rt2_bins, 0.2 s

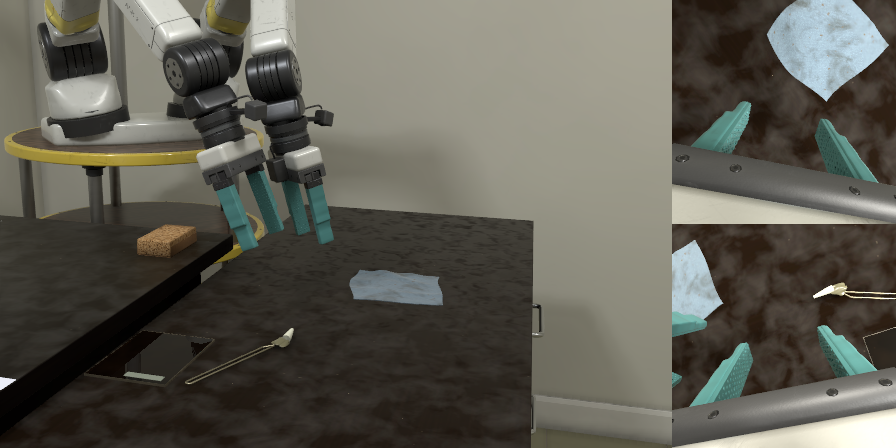R 763 -50 130, 27 27 -93, 61 -79 -5, 78. L 695 77 102, 8 23 -97, 100 -6 7, 78. Camera 1786 -539 433, -83 50 -25, 51 86 2

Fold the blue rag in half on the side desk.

0 131 159 117 132 121 141 74 154 151 127 136 129 100 75
